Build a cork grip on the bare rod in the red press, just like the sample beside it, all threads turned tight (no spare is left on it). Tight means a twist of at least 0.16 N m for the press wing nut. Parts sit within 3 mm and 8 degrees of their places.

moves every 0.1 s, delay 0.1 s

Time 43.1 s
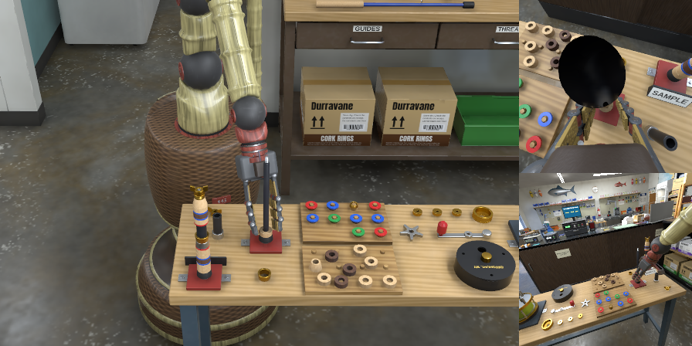C535 R504769573515590458406500465044e468632672

R496497514
R497496523
R502496528
R513496525500499499500
R527497517500497499500
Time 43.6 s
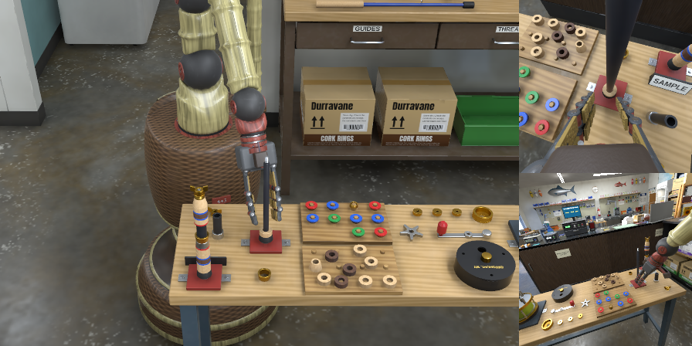C535 R506767584516589458406500465044e467630680

R539498507501496500500
R548498497501494500500
R552498488500493500500
R552498482500492500500
R550497478500492499500
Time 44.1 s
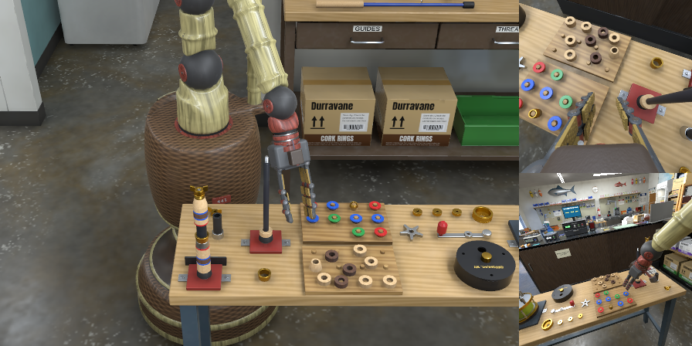C535 R531767582519590460411499455044e476633674

R547497474500492499500
R544497472500492499500
R540498472500493499500
R534498475499495499500
R525497480499496499500
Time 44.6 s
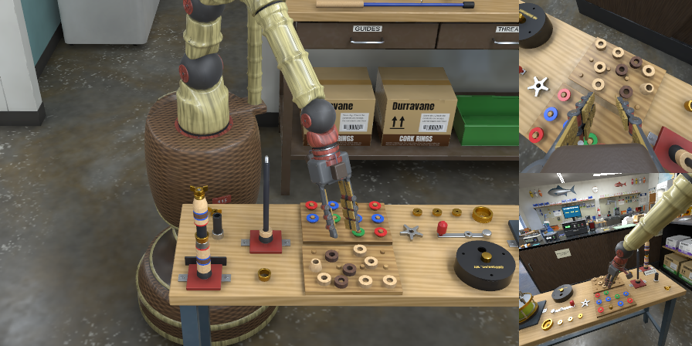C535 R555767568523590464417499444044e489640661

R518496485
R511497490500498499500
R507499493
R505498495
R502498498
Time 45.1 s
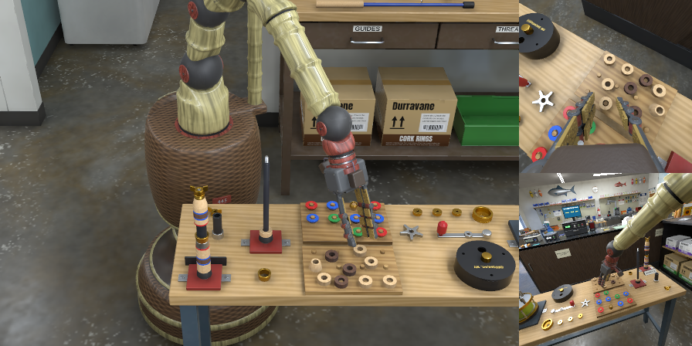C535 R562767562525590465419500442044e493644656

hold
hold
hold
hold
R498504501
R498509501
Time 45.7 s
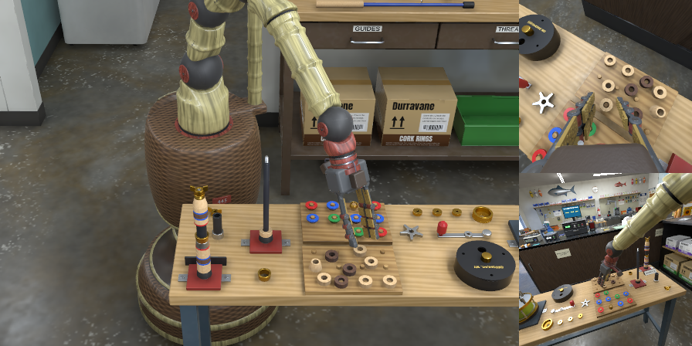C535 R562767562525590464419500442044e493644656

R498512501
R498511500
R498509501
R498504501
R499500501
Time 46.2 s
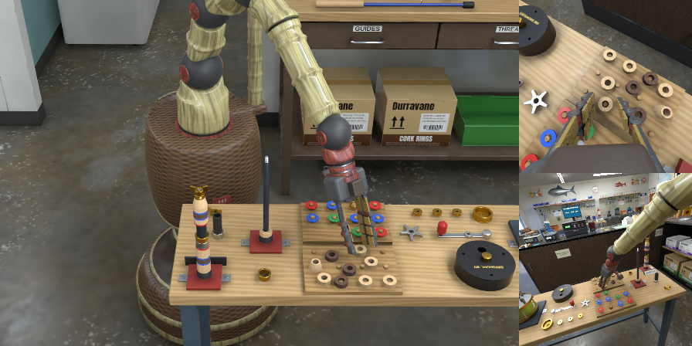C535 R561773562525590464419500442044e494646654

hold
hold
R499498500500500500479
hold
hold
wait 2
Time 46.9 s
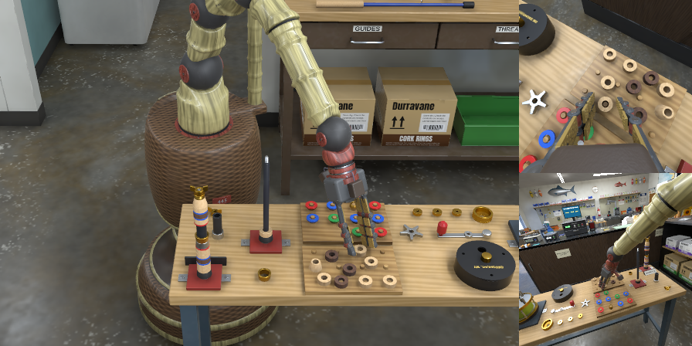C535 R561773562525590464419500442042e494646654

hold
hold
hold
hold
hold
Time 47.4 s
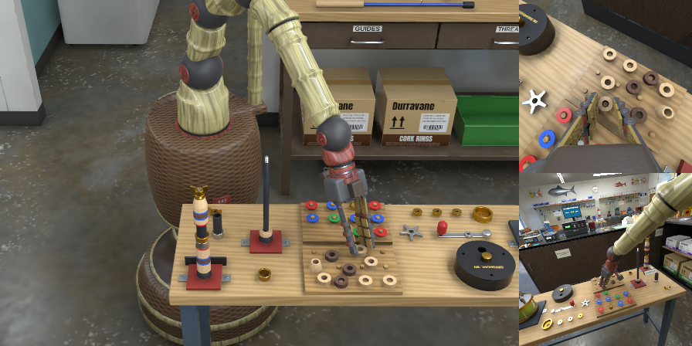C535 R561773562525590464419500442030e494646654

hold
hold
R497490501
R495480502
R491468503
R487462504500502500500
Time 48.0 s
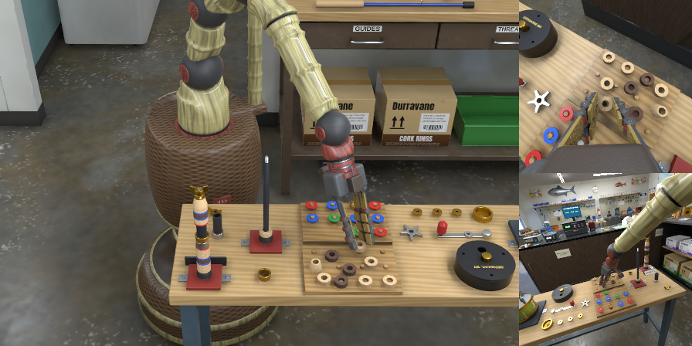C535 R560766563525590464419500442030e491643657

R482456503500503500500
R478453504500504500500
R475452505500504500500
R474452506500505500500
R473453506501505500500
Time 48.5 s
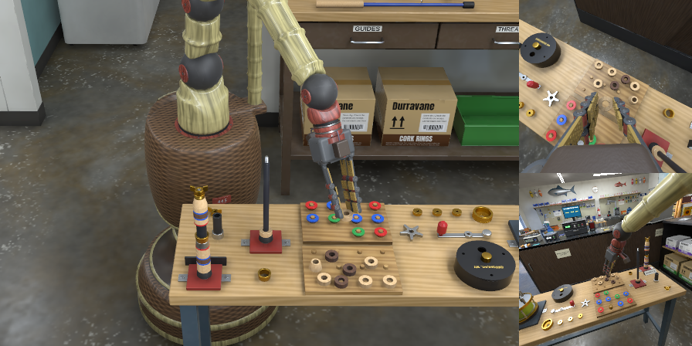C535 R548742565524589462415500447030e480632669

R473454506501505500500
R472454505500506501500
R470455506500506501500
R469456507500505500500
R467458507501505500500
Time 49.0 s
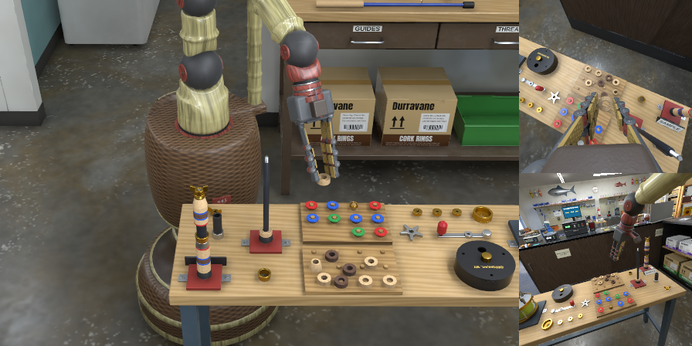C535 R533718568520589460410500456030e469625683

R463461508501506501500
R460466508500505501500
R459476508500504500500
R461487508500504500500
R468497506
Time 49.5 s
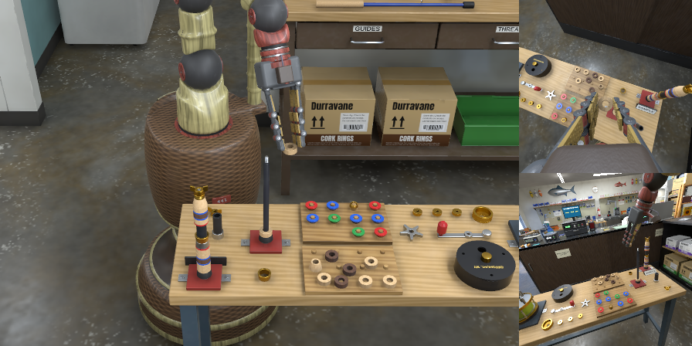C535 R513704571517589458407501463030e461622695

R476504505501502501500
R483506503
R488506503
R492504502
R495502502
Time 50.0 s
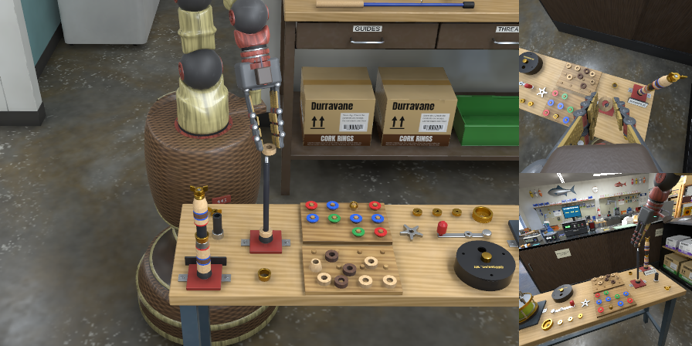C535 R505707573516590459406500465030e459621697

hold
hold
hold
R498504501
R498509502
R498513502
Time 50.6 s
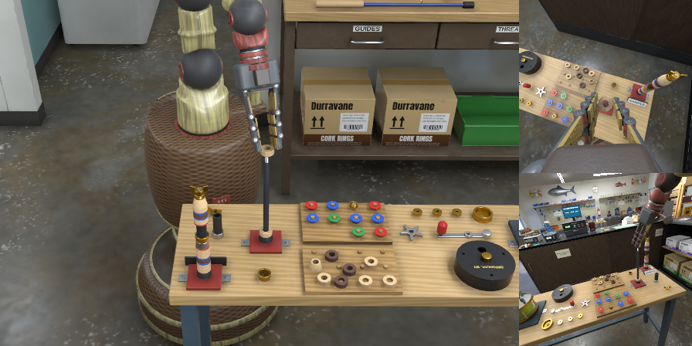C535 R504709573515590459406500465030e459622697

R499512501
R499510501
R499508501
R498509501
R498513501
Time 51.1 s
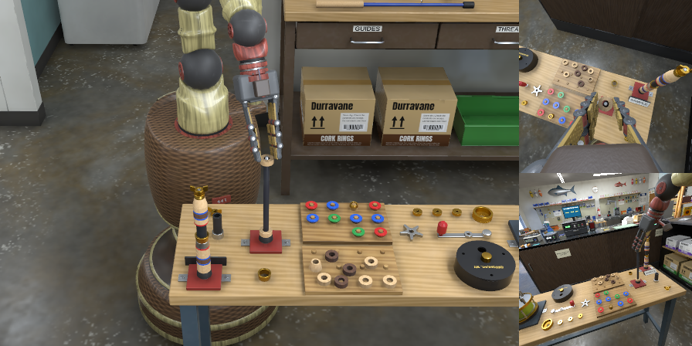C535 R504715573516590459406500465030e459622696

R499518500
R499522500
R499526501
R499530501
R499531501
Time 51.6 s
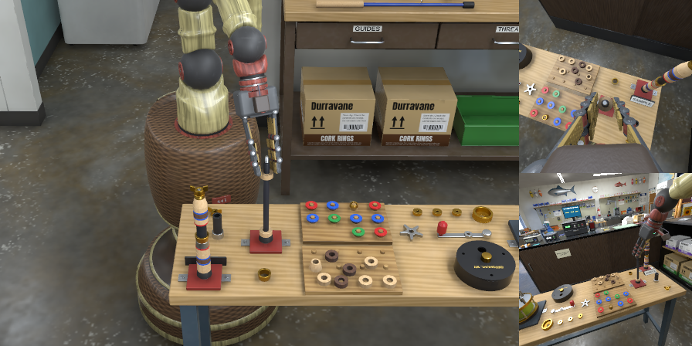C535 R504728573515590459406500465030e461624692

R499531501
R499531501
R499531500
R499531500
R499531501
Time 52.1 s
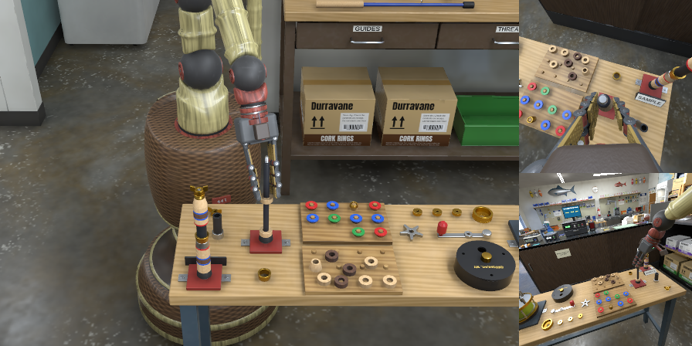C535 R504746573515590459406500465030e464627684

R499530501
R499528501
R498524501
R498519501
R499513501
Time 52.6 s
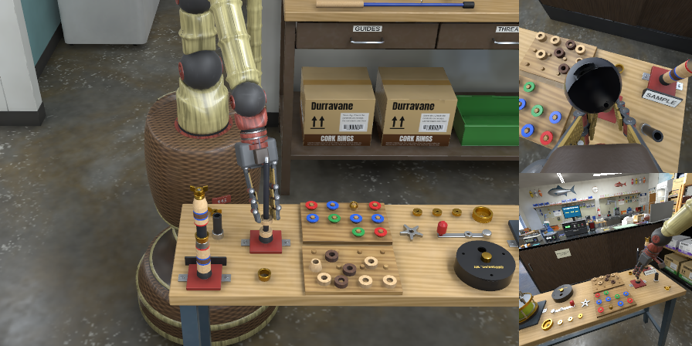C535 R504761573516590459406500465030e467631676

R499509501
R499504501
hold
hold
R499498501500500500513
hold
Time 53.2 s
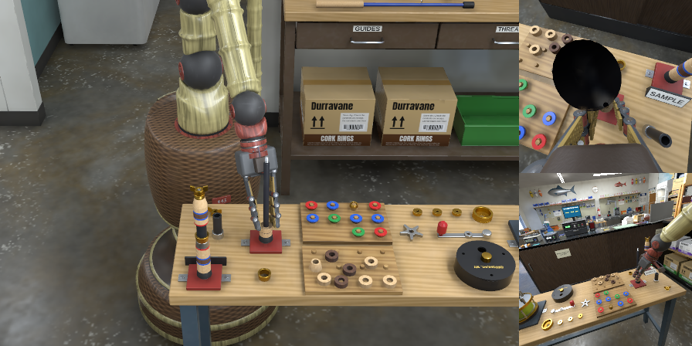C535 R504765573516590459406500465030e467632674

hold
hold
hold
R499498500
hold
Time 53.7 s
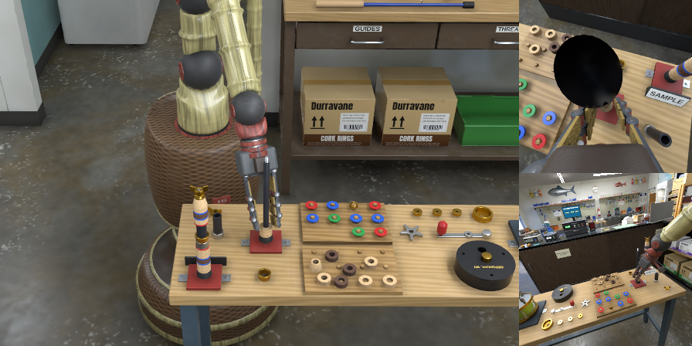C535 R504765573515590459406500465043e467632674

hold
R499498502
R498497509
R498497518
R504498525
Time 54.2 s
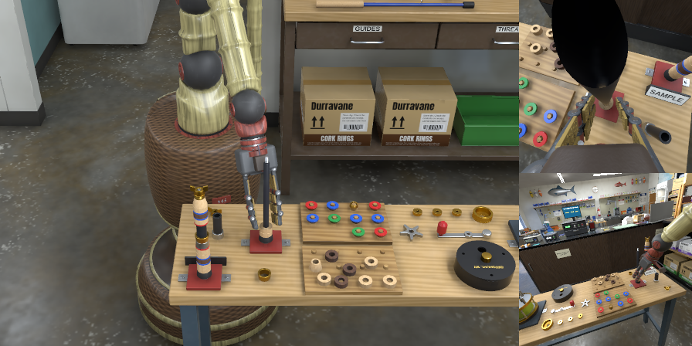C535 R504765577515590459406500465043e466631677

R514499528500498500500
R529500526500494500500
R541501521500490500500
R544503515500487500500
R541503510500487499500
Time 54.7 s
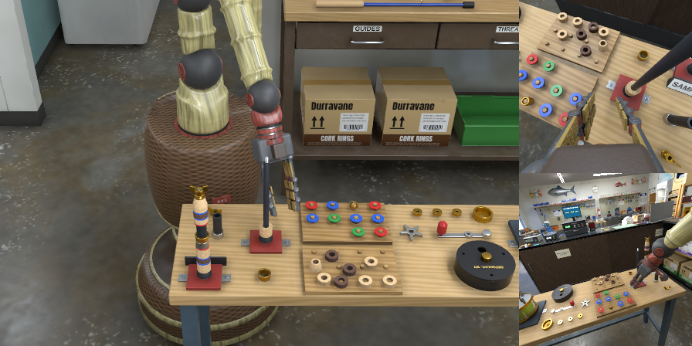C535 R520766589520590460412499453043e469630682

R533501506501490499500
R525500503501493499500
R518499502500495499500
R512499502
R507498501500498499500
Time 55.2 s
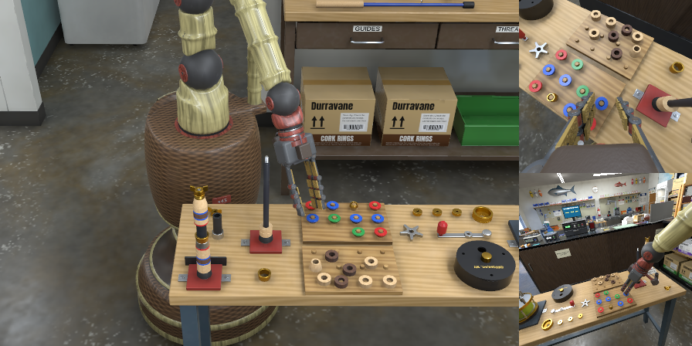C535 R533767591525590464418500443043e474631679

R504499500
R501499500
hold
R499498501
hold
R499499501
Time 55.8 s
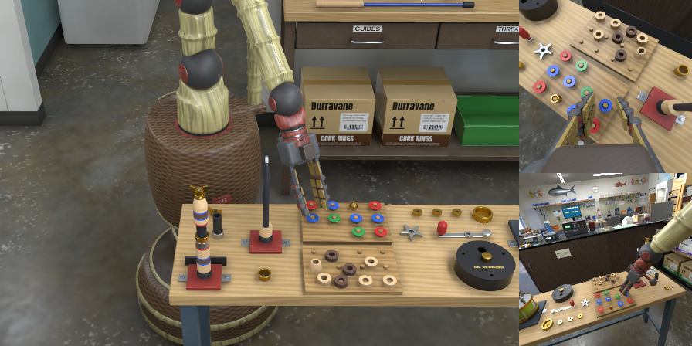C535 R534767591526590464419500442043e474632678

R499504501
R498509501
R498512501
R498511501
R499508501
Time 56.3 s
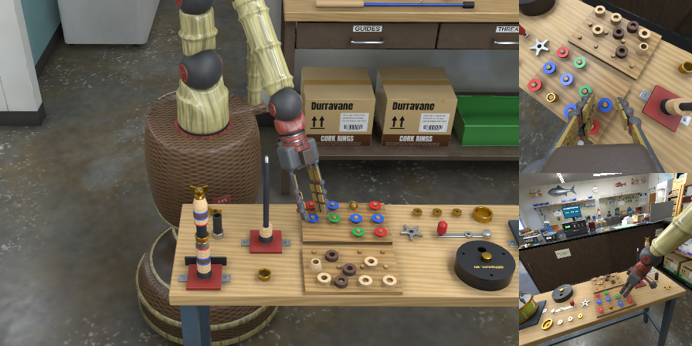C535 R534772591526590464419500442043e476633676

R499503501
R499500501
hold
hold
R499498500500500500480
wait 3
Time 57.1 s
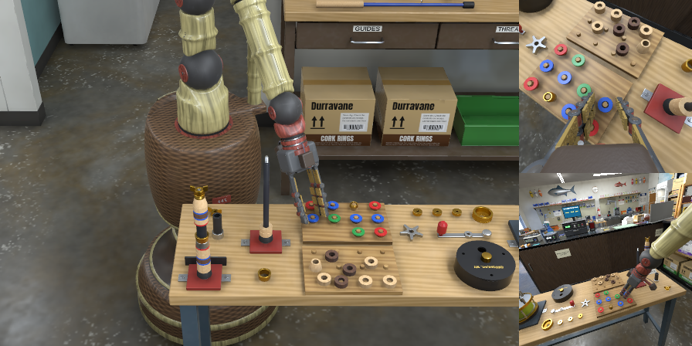C535 R534774591526590464419500442041e477634675

hold
hold
hold
hold
R499499501500500500490
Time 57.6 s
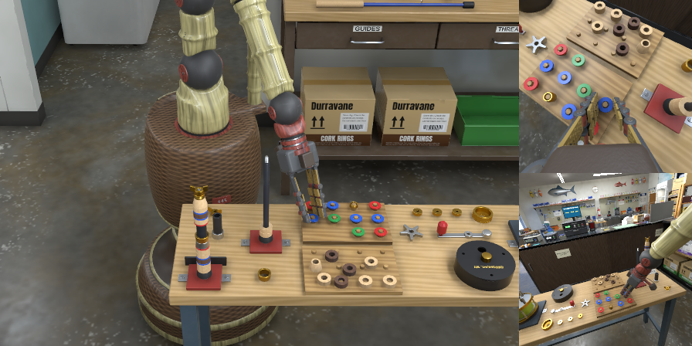C535 R534774591526590464419500442031e477634675

hold
hold
hold
hold
hold
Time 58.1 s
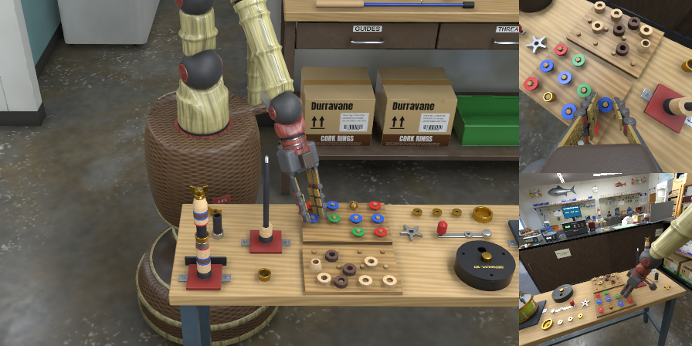C535 R534774591526590464419500442030e477634675

hold
R498489500
R497478500
R494465500500501500500
R490458501500503500500
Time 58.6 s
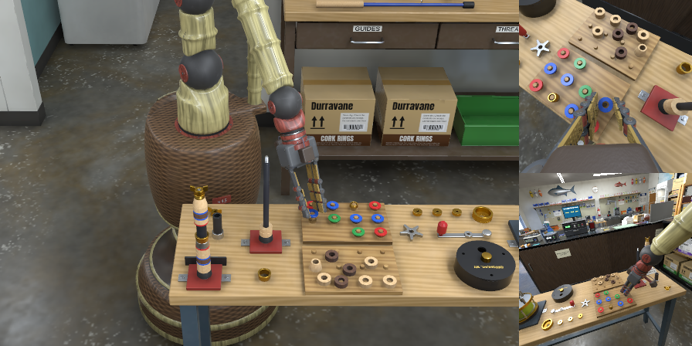C535 R533766591526590464418500442030e473631680

R487450500500504500500
R485447500500505500500
R483446500500506500500
R481446500500506500500
R479446498500507500500
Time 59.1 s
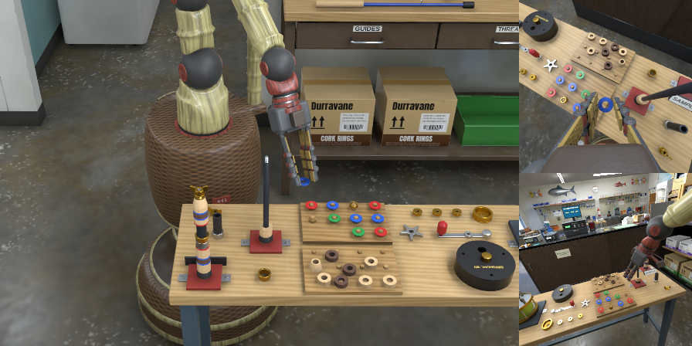C535 R525739591523589461413500450030e462624696

R478447496500507501500
R476449492500507501500
R474452486500507500500
R473460479501506500500
R475469474500505500500
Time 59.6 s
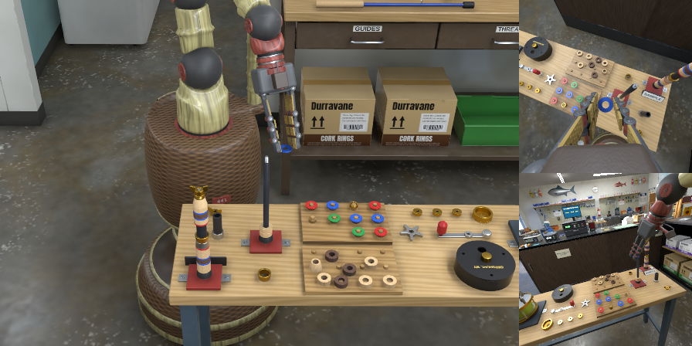C535 R513713585518590459408501461030e457622704

R479480475500504501500
R483488479
R488494484499501500500
R491497489499501500500
R494497493
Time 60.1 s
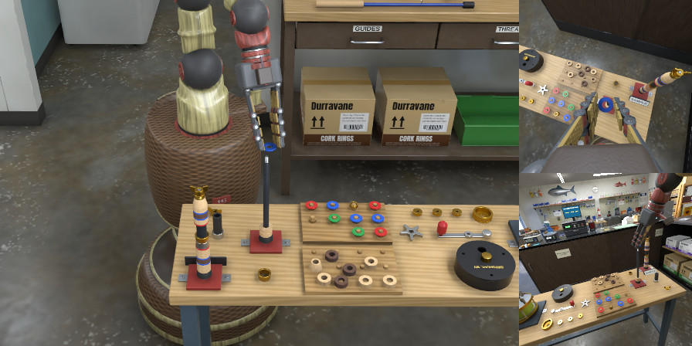C535 R505708574516590459406500465030e459621698

R496498496
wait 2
R499498501
hold
R499499500
R499504501
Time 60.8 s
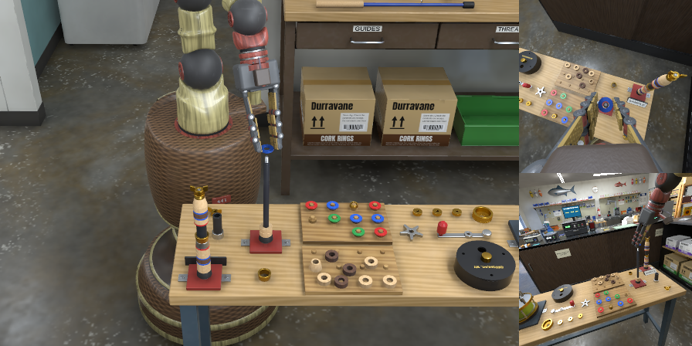C535 R505708573515590459406500465030e459621698

R499510502
R499514501
R498515500
R498513501
R499510501
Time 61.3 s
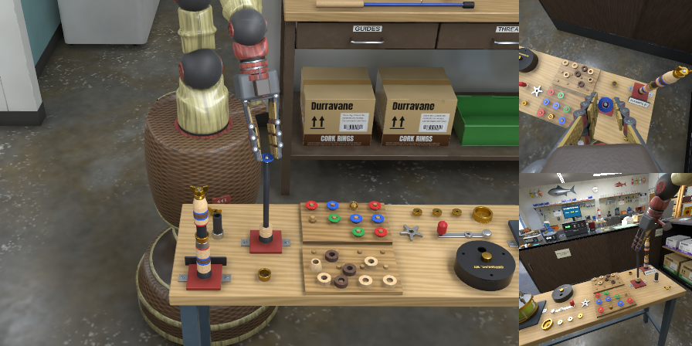C535 R505715573515590459406500465030e459622696

R499508501
R499509501
R499514501
R499518501
R499523501
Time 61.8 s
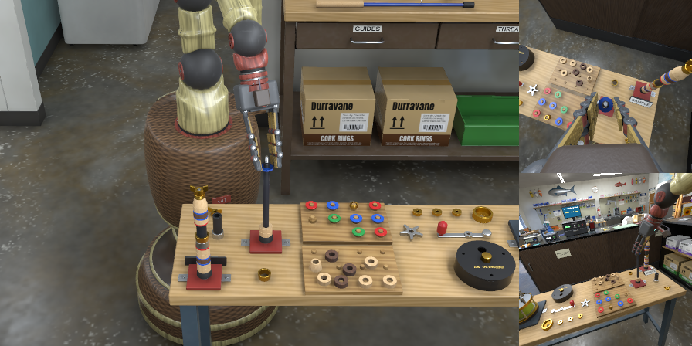C535 R505723573515590458406500465030e460623694

R499527500
R499530500
R499531500
R499532501
R499531501
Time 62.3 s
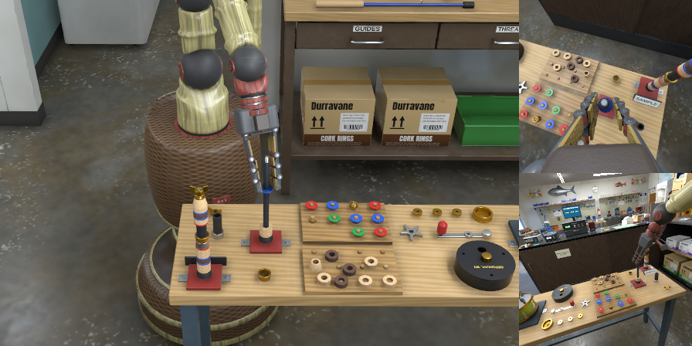C535 R505740573515590459406500465030e463625687

R499530501
R499531501
R499530501
R499528500
R499524501
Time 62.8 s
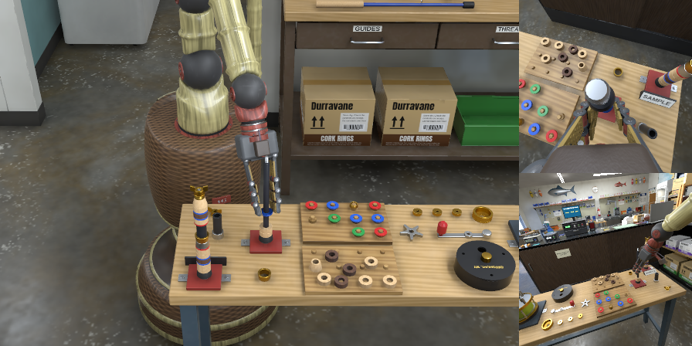C535 R505757573516590459406500465030e466629679

R499519501
R499513501
R499509500
R499504500
hold
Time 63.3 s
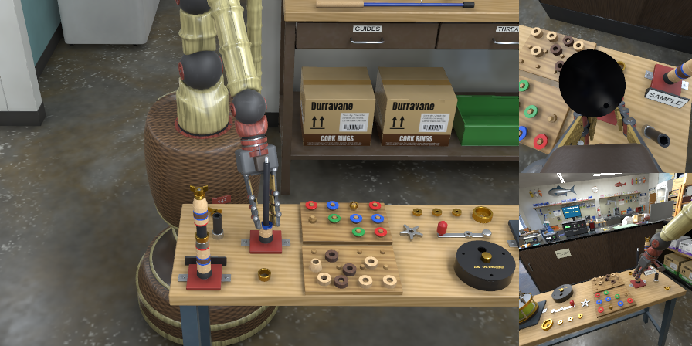C535 R505764573515590458406500465030e467631675

hold
R499499501
R499499501500500500513
hold
hold
hold
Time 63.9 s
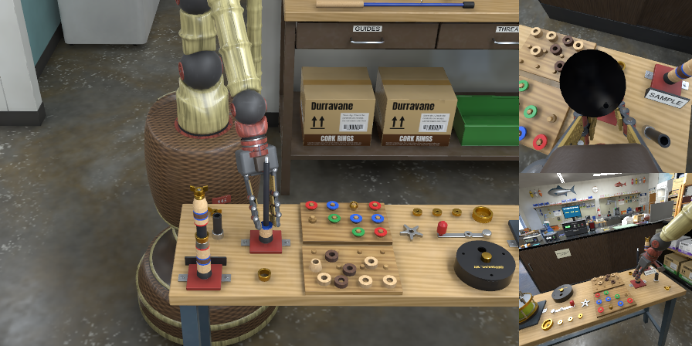C535 R505764573515590458406500465030e467631674

hold
hold
hold
hold
hold
R497497507
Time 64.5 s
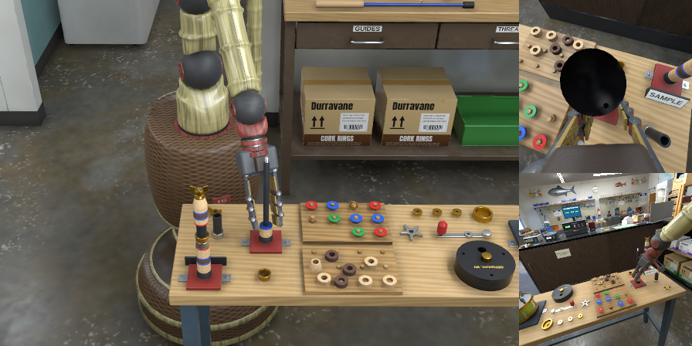C535 R505764573515590459406500465043e467631674

R495497515
R496495523
R500495527
R509494522500502500500
R518495513501504500500
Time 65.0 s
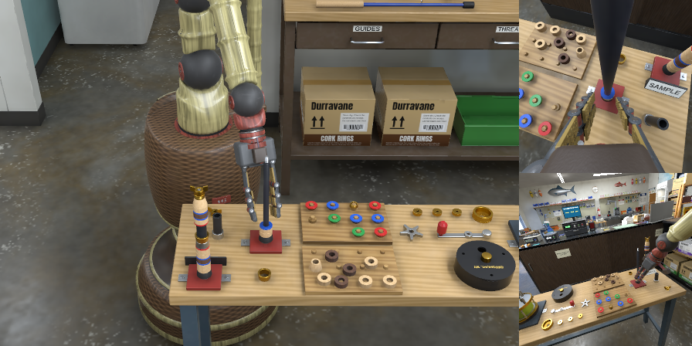C535 R504763583515589458406500465043e465629683

R529495502501507499500
R538495493500511499500
R541497484500514500500
R541500476500516499500
R538503470500517499500
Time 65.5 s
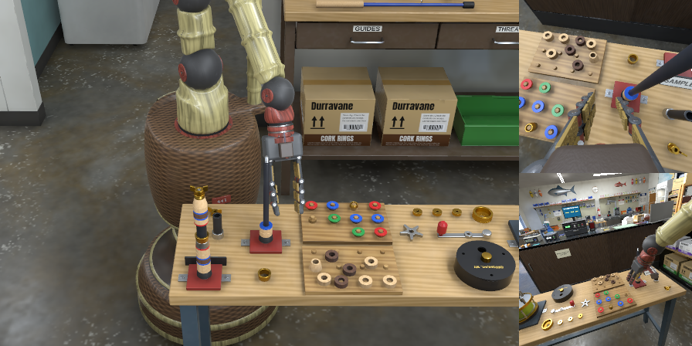C535 R522761580507590456401499483043e475634677

R535505467500516499500
R529506468500514499500
R524505471500512499500
R517503477499509499500
R512502482499506499500
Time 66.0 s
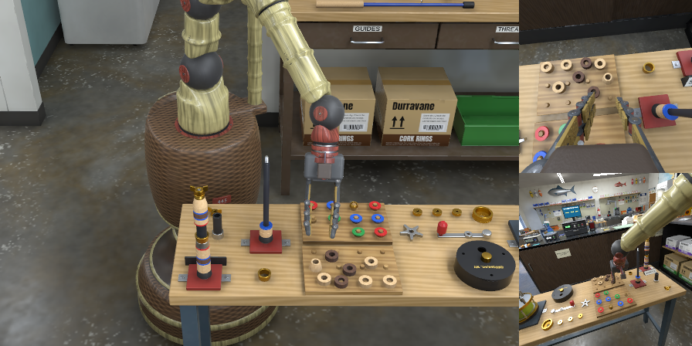C535 R540765563495590457401499511043e490645662

R508501488499504499500
R506501491
R504500494499501499500
R502500496
R500499499
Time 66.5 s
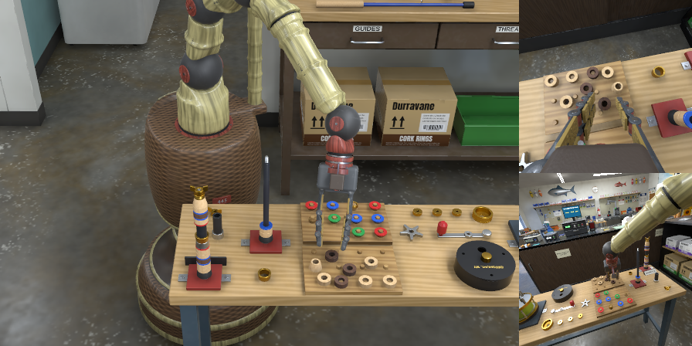C535 R544767557493590456401500516043e494648657

R499498500500500500500
hold
hold
R499504501
R499509502
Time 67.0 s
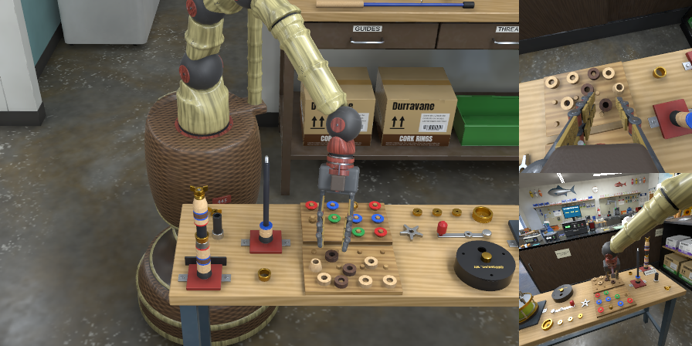C535 R544767557493590456401500516043e494648657

R499513502
R499512501
R499508500
R499503500
hold
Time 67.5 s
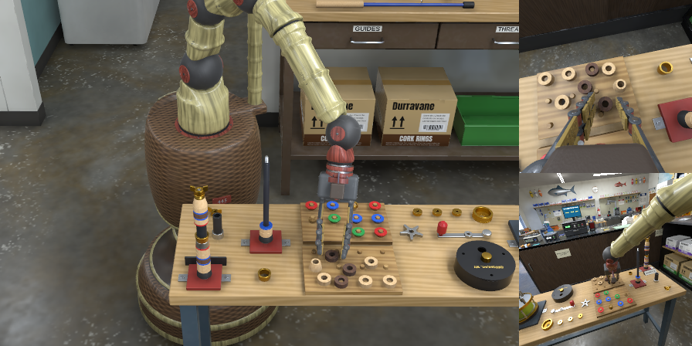C535 R544773557493590456401500516043e496651655

hold
hold
R499498501500500500480
hold
hold
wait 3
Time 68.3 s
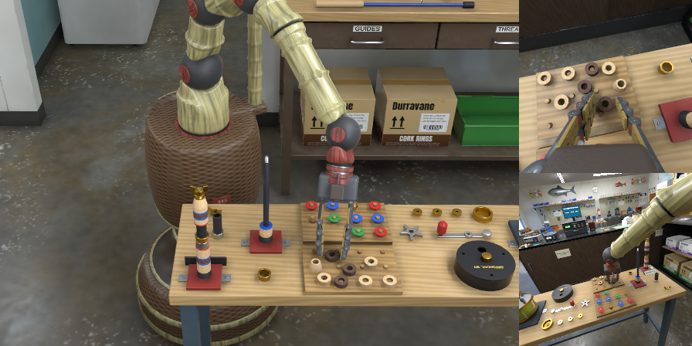C535 R544773557493590456401500516038e496651655

hold
hold
hold
R499499500500500500491
Re504497494
